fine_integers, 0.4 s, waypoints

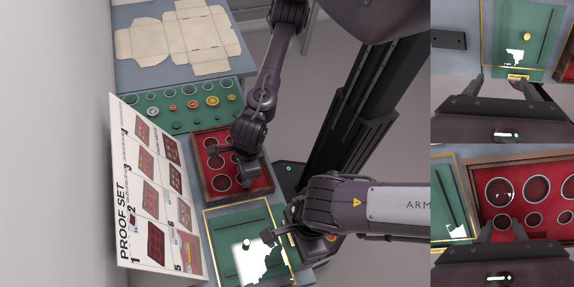R 327 67 35, 0 0 -100, -15 -99 0, 42. L 314 308 99, 0 -1 -100, -15 -99 1, 81. Base. Camera 562 462 822, -21 -55 -81, -93 37 -1
32737,6743,3517,31310,-2306,2,4180,31384,30793,9871,31278,-2330,13,8100,0,0,0

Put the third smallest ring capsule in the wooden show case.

32664,6726,3452,31289,-2441,-13,5680,31382,30787,9874,31285,-2330,30,8100,-1,6,-3
